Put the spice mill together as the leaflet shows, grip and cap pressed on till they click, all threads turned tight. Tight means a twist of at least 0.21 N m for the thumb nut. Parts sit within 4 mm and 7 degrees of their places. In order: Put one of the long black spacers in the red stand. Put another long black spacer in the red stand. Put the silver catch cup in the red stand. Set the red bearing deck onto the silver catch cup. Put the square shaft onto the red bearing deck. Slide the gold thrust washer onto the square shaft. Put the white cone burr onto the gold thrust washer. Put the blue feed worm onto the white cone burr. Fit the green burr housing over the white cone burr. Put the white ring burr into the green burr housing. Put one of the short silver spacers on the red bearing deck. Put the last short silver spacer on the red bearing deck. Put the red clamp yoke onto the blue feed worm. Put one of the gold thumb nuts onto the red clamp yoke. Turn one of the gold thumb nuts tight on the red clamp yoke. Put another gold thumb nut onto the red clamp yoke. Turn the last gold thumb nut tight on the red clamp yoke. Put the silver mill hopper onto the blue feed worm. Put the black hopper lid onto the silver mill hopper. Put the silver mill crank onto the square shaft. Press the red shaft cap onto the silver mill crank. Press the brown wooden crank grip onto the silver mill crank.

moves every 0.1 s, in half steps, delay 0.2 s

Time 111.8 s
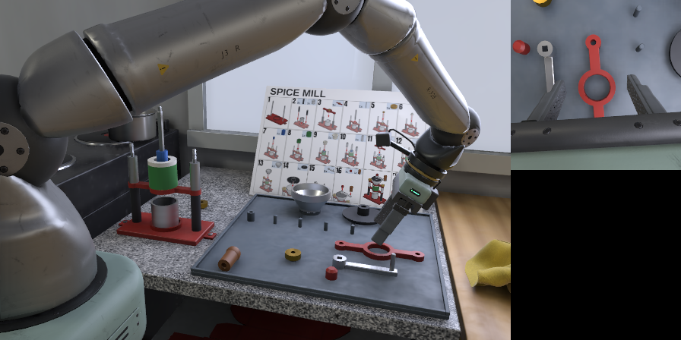C518 R559592438456589513529500596078e520490390

R500518500
R500538500502500500500
R498542500
R498536500
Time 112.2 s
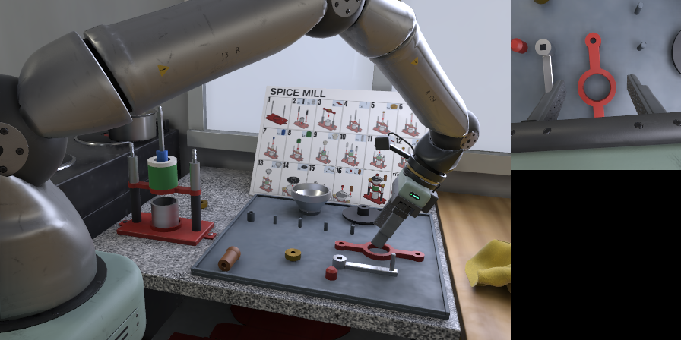C518 R559594438457589513529500596078e521491390

R500522500
hold
hold
hold
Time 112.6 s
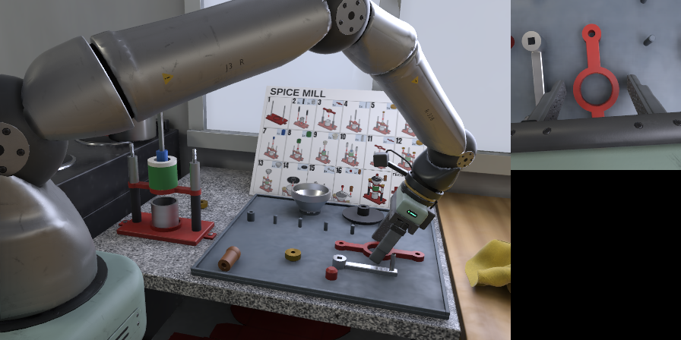C518 R559601438457589514529499596078e522496391

R500500500500500500460
R500500500500500500460
R500500500500500500460
R500500500500500500490
R500496500500500500490
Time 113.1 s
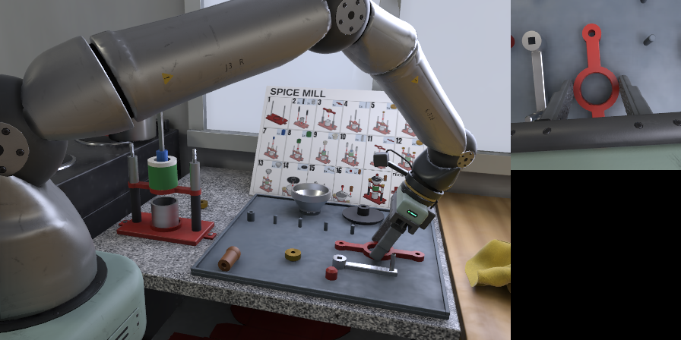C518 R559601438457589514529499596057e522496391

R500482500500500500490e501490492
R498460502
R490434504
R481412505
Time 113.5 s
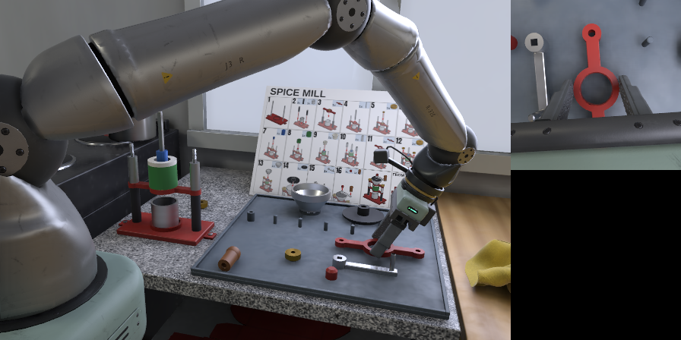C518 R559598438457589514529499596057e522495390

R467408507
R452412514
R436422518
R426432520
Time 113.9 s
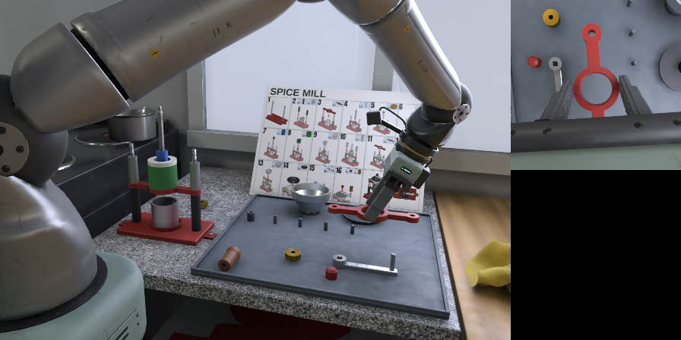C518 R553580440457589514530499596057e517481388

R420442521
R415448524
R412452522498500502500
R413452524
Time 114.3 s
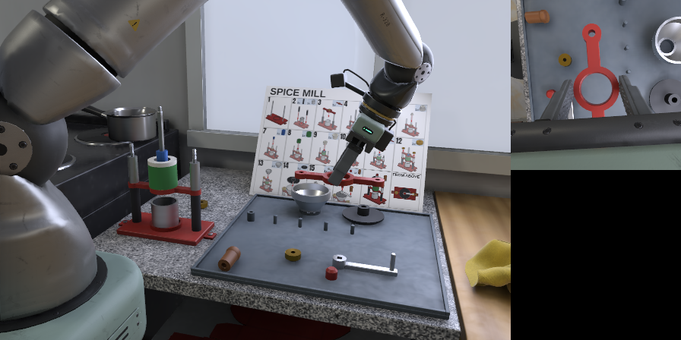C518 R536565444457589514529499596057e505465387

R413452524
R413452524e449456488
R413452524
R414452522
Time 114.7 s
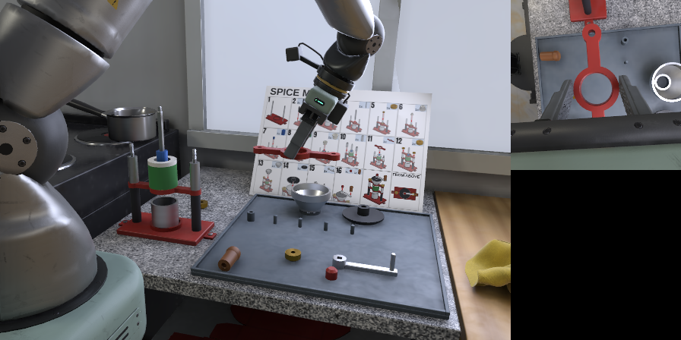C518 R516554449457589514530500596057e492454386

R413452524
R413452524
R413452524
R412454522
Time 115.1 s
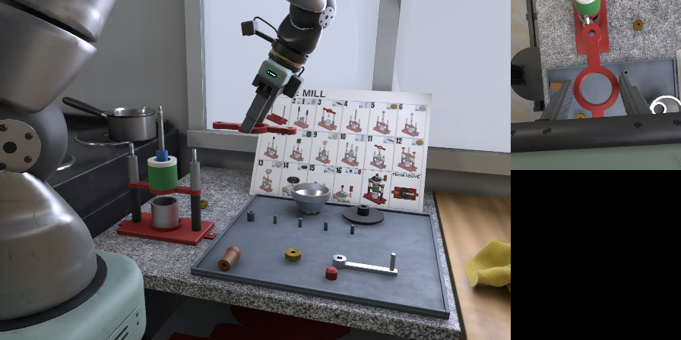C518 R497544455457589514530500596057e480445384

R413454524
R413452524
R413452524
R412456522
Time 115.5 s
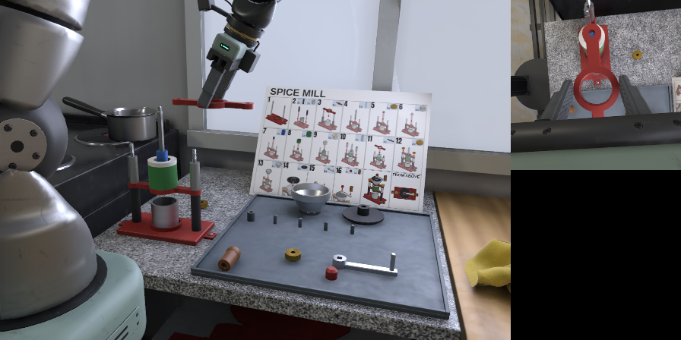C518 R477534460457589514530500596057e468439381

R415478524
R422504520
R450528514
R479540505500500500500
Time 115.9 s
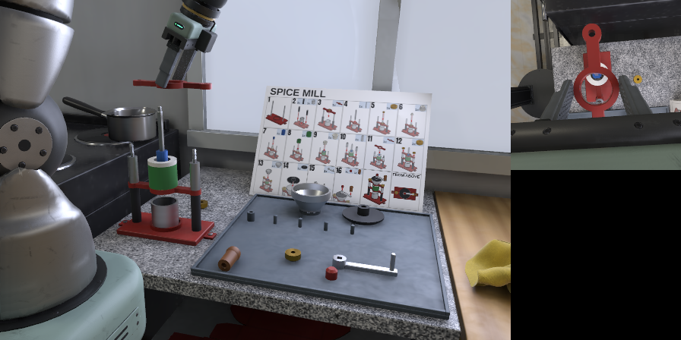C518 R458527465457589514529500596057e459436379

R496528503
hold
hold
hold
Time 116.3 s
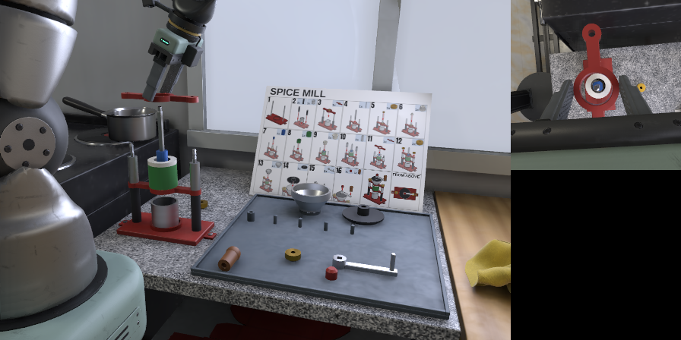C518 R453533466456589513530500596057e460437381

R500516498
R500536498
R500558500e523514521
R500574500e531520530
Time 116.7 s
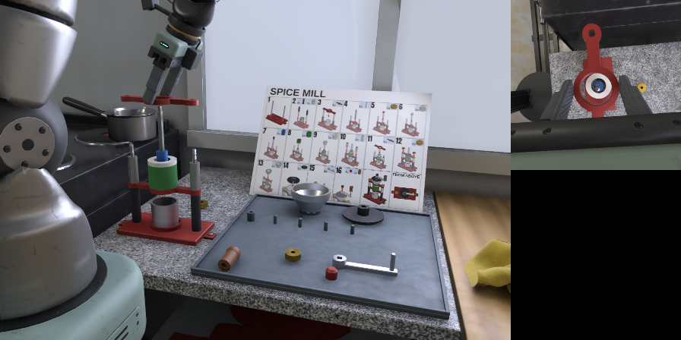C518 R453537466457589514529500596057e461438383

R502576500e529520532
R500566500e525520530
R500546500
R500526500
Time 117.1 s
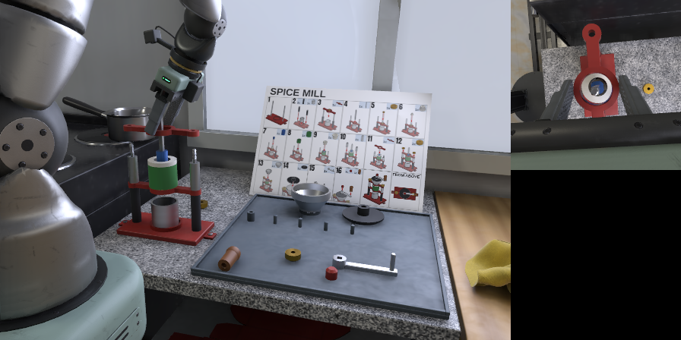C518 R453551466456589513529500596057e466441388

R500526500
R500530500500500498500
R500532500
R500524500
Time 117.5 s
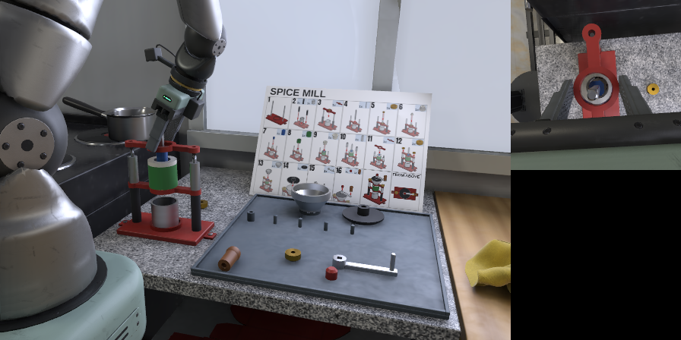C518 R453559466457589513529500596057e469444392

R500512500
R500504500
hold
hold
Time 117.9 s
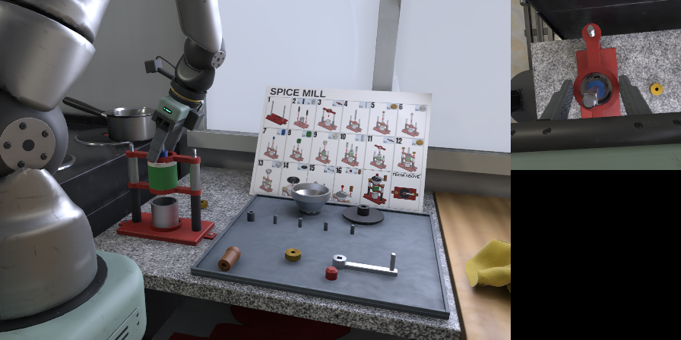C518 R453563466457589513529500596057e471446395

R500500500500500500516
hold
hold
hold
R500492500
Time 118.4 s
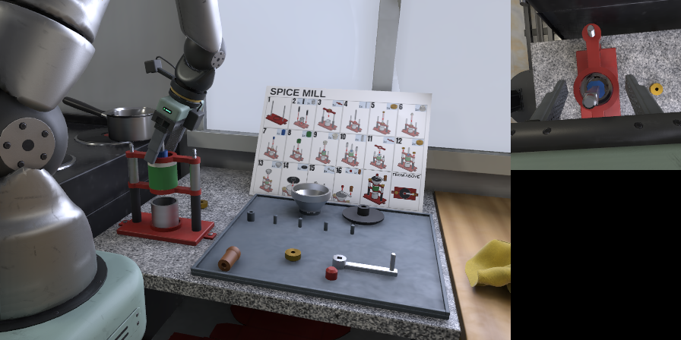C518 R453563466457589513529500596073e471446395

R500476500
R500450500
R500424500
R500408500
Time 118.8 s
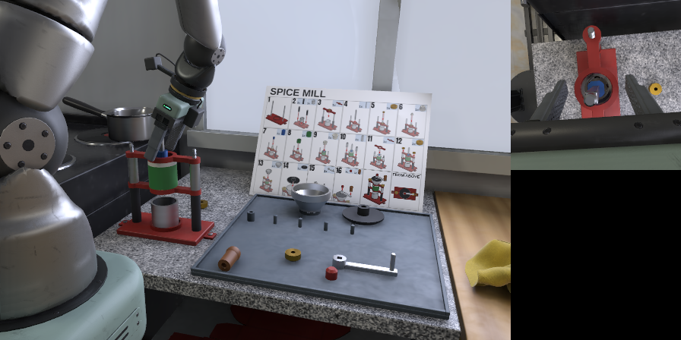C518 R453561466457589513529500596073e470445394

R500402502
R506404509499494496500
R512414522496488490500
R518446538496482486500
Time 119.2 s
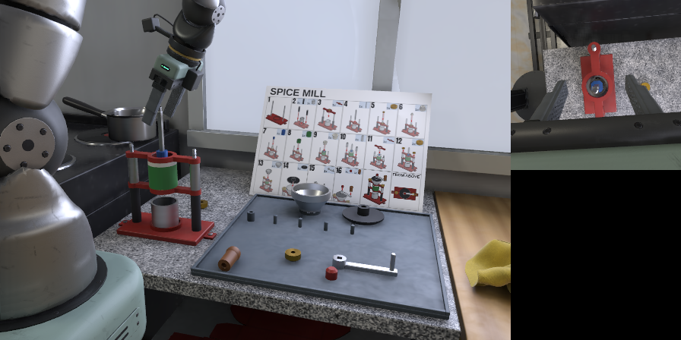C518 R454542466458590514530500595073e462439385

R526492549495478481500
R529530554496474476500
R529554554496474476500e525540569
R529568554499474478500
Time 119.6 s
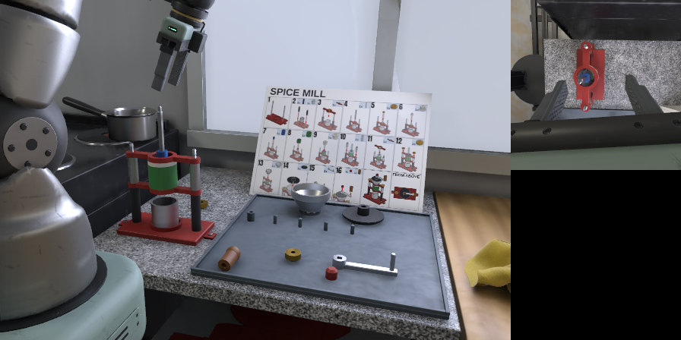C518 R458530473466594506517500599073e461440388

R529578556501474478500
R526586553503476477500
R523590545503480481500
R520594539503482483500
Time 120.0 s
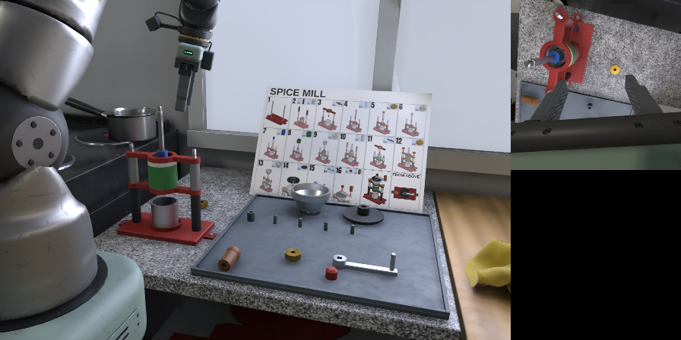C518 R464544486483598499497500600073e465450404

R517598534502484486500
R512600526502488489500
R509602517503492491500
R506598511
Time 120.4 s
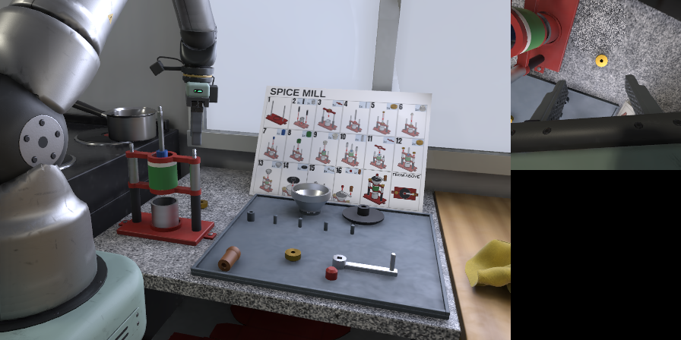C518 R469564495496600499482501598073e466461417

R503594506502498498500e512548535
R502574502
R500548500
R498526500
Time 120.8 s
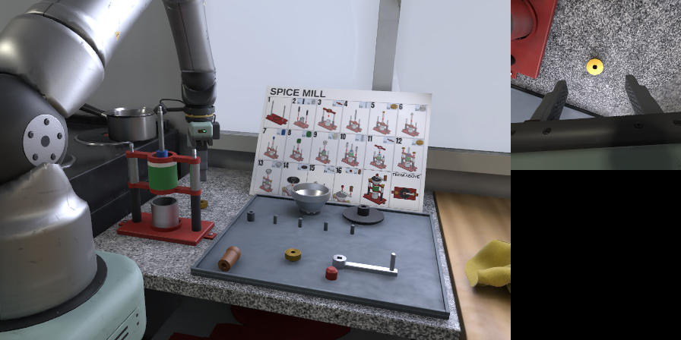C518 R470586498500600499478501598073e467472427

hold
hold
hold
R500506500500496500473
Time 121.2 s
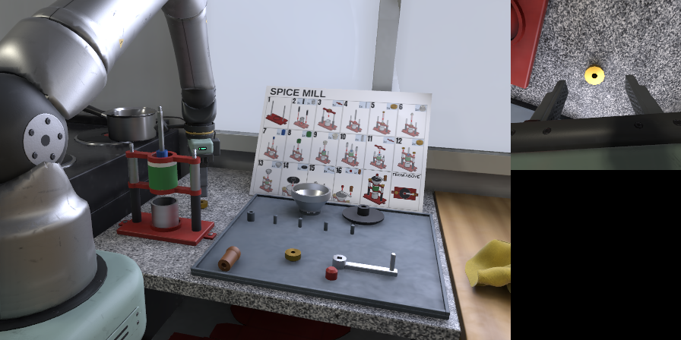C518 R470593498500600500478500598073e467476429

R500514498500490500500
R500526498502482500500
R500536498502480500500
R500536498500486500500
